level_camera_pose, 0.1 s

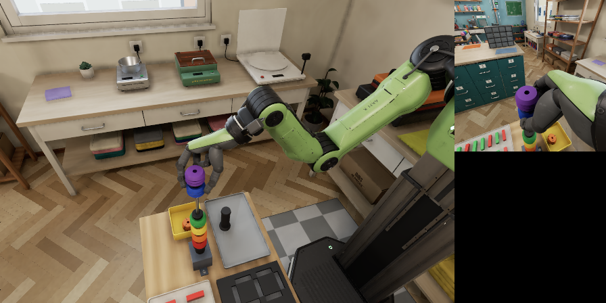R -47 442 350, -18 83 -53, -95 -1 32, 36, tips 15 22 124, 24 72 125, 6 72 125, -10 42 56. Base. Camera 815, 3 69 72, 100 -5 0
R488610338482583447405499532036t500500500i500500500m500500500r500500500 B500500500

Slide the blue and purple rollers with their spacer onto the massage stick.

R489612337481583447405499532021t501513497i499493498m500493498r500499500
